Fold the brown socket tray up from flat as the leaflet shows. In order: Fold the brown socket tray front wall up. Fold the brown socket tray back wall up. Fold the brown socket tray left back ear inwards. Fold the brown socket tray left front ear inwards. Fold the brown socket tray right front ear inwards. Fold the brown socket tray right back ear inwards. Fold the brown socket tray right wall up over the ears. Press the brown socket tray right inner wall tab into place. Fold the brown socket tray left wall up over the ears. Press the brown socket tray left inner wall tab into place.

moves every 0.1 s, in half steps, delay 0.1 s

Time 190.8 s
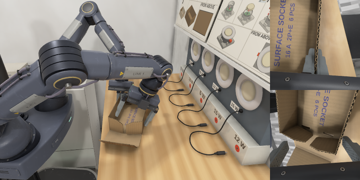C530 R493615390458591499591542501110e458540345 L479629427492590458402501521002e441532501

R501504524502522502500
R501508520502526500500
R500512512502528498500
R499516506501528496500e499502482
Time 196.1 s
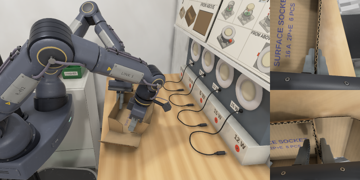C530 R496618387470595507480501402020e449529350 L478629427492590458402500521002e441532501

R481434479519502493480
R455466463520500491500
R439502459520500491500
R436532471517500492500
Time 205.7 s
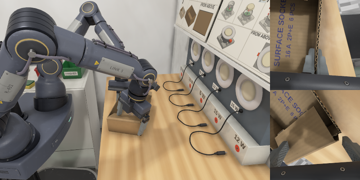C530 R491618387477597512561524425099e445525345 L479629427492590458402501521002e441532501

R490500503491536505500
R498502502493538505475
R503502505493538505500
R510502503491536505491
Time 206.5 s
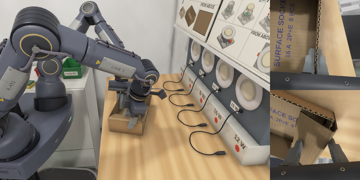C530 R492618390473595517515521404052e445525350 L479629426492590457402501520002e441532501

R510500501499538510500
R508500501499536508500
R504498499499534506500
R501498496499532504500
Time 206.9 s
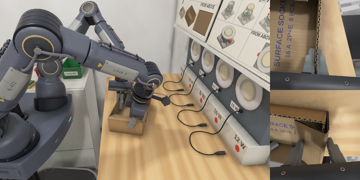C530 R493618390473593524485521403046e446525350 L479629426492590457402501520002e441532501

R499498496500520502500
R499500496
hold
R501500496500500500500
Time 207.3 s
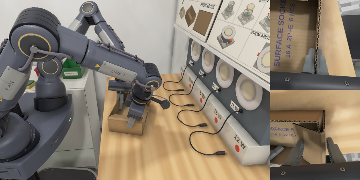C530 R493617390474593526480521404046e445525349 L479629427492590457402501520002e441532501

hold
R498502498498500500492
R498512498492500501500
R498522498486500502487
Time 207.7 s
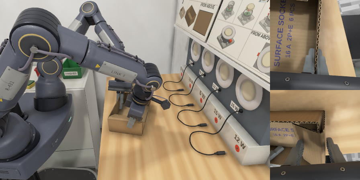C530 R494618390473593525479519404041e446525350 L479629427492590457402501520002e441532501

R498530498479500503500
R498536500479498505494
R496538497479498505500
R496544497481500503490
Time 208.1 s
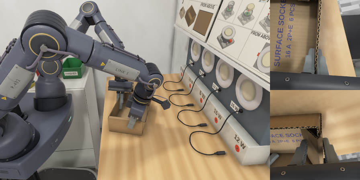C530 R494621389471595512479505402031e448527356 L479629427492590457402501520002e441532501

R495540493488500502490
R495534493496500501490
R493530489498500502490
R492524487498500502490
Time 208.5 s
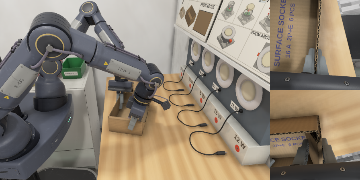C530 R494623389470595507480501402024e449528358 L479629427492590457402501520002e441532501

hold
R493520489498500502490
R493520489498502502490
R493518491498502502491
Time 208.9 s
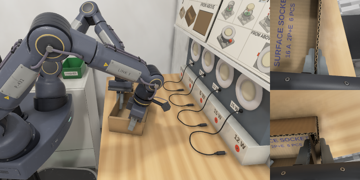C530 R494623388470595508480502402018e449528357 L479629427492590457402501520002e441532501

R493518493496500501491
R495516493496500501492
R495516495496500499492
R495516495498500500493
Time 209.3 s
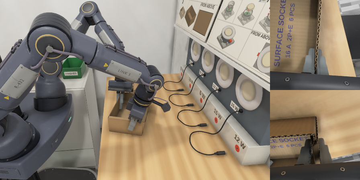C530 R493624387470595507480501402013e449528357 L479629427492590457402501520002e441532501

R495514495498502502493
R495514495498502502494
R495514495496500499494
hold
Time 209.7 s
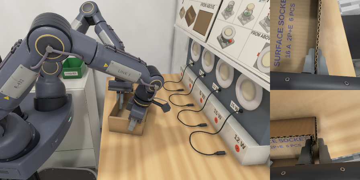C530 R493624387470595507479501402011e449528357 L479629427492590457402501520002e441532501

R494514497498500500494
R494514497498500500495
R494514497498500500495
R496512499
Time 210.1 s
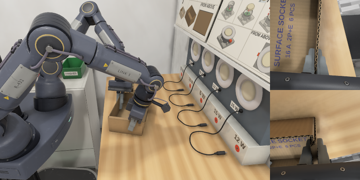C530 R493624387470595507480500402009e449528357 L479629427492590457402501520002e441532501

R496508499
R496504499
R496500499
R496496499
R496496499500500500500
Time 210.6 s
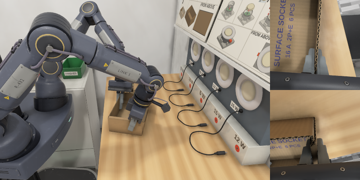C530 R493624387470595506479500402008e449528357 L479629427492590457402501521002e441532501

hold
hold
L498498500500500500500
hold
hold
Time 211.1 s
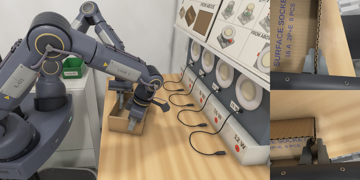C530 R493624387470595506479500402008e448528357 L479628427492590457402501521002e440532501

hold
L498500500500500500528
hold
R498500500
hold
R498500500
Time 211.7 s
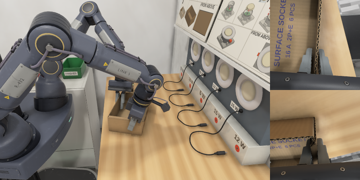C530 R493624387470595506479500402008e448528358 L479629427492590457402501521026e441532501

hold
hold
L496484497503498490500
L495462495507496479500
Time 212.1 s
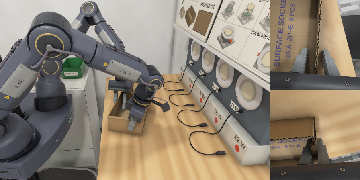C530 R493624387470595506479500402008e448528357 L479628427494590458402503520030e439531500

L496442487510494469500
L497428479511492467470
L499428467509492467500
L500430458509494467500
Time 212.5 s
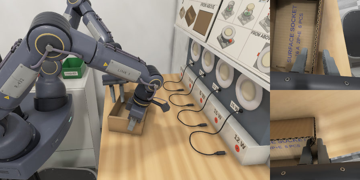C530 R493624387470595506479500402008e448528357 L478614423517592464404524516022e425516492

L502444446510494469500
L503454436511492467500
L500468427511492467500
L499478421511494467500
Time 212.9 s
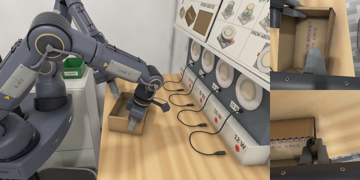C530 R493624387470595506479500402008e448528357 L479604408543587474413547514000e421510481

L499496421511494467500
L499510421509492467500e557504413
L496520433509492465500e558512407
L493524450509492467500e548516406
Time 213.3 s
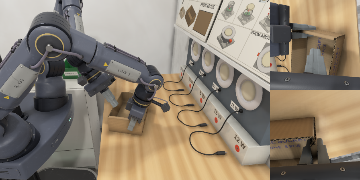C530 R493624387470595506479500402008e448528357 L479607393563576483426565515000e431510463

L494524471506496475500
L497524490
L498526502
L497524504
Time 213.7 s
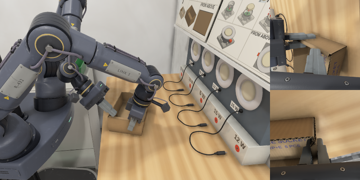C530 R493624387470595506479500402008e448528357 L478611391570570485432571515000e436513453

L497522504
R498498502500500500505 L497526504
L499530506
L499532506
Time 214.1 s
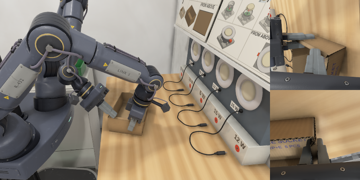C530 R493624387470595506479500402008e449528358 L478612391571568484433573514000e437513452

L499536508
L499538508
R500498498 L499540508
R500498498
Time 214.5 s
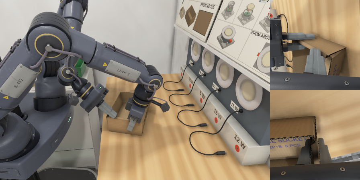C530 R493624387470595506479500402013e449528358 L478612391572567484434574514000e438514451

hold
hold
hold
hold
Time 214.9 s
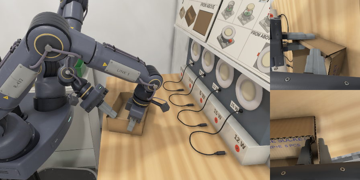C530 R493624387470595506479500402013e449528358 L478612391573567484435574514000e438514451

R502498498
hold
hold
hold
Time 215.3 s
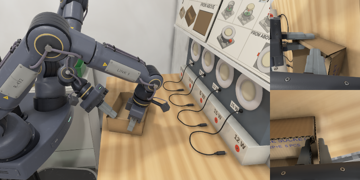C530 R493624387470595506479500402013e449528358 L478612391573567484435574514000e438514451

hold
hold
hold
R500500500500500500487 L497514504
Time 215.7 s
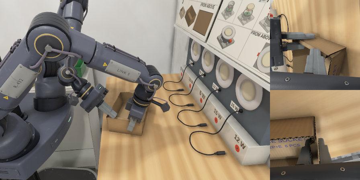C530 R493624387470595506479500402013e449528358 L478612391573567484435574514000e438514451

L498494502
R500498500 L496492499
R498498500
R498502500 L496498499
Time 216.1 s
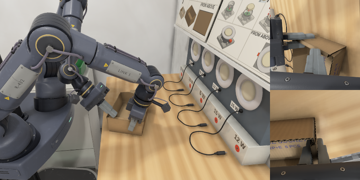C530 R493624387470595506480500402009e448528357 L478611391570570485431571515000e436513453

R498504500
R498506500
R498504500 L498502502
R498500500 L498510502
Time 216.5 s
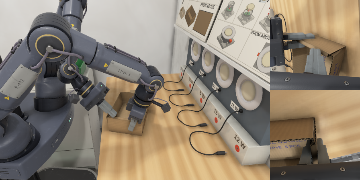C530 R493624387470595506479500402009e449528357 L478611391569570485431571515000e436513453

R498498500 L500516502
L499522504
R498496502500500500514 L499526504
R498496502500500500505 L501528506
